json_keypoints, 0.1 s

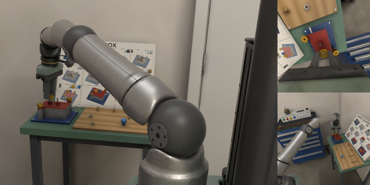R 479 -586 86, 7 -2 -100, 28 96 0, 28. Base. Camera 103 604 502, 2 -95 -31, -100 -4 4
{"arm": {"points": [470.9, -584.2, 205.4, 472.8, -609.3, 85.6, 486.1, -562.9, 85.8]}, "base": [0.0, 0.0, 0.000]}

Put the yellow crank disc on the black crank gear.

{"arm": {"points": [470.9, -584.3, 204.2, 474.1, -604.9, 84.5, 484.7, -567.7, 84.6]}, "base": [0.1, 0.0, 0.000]}
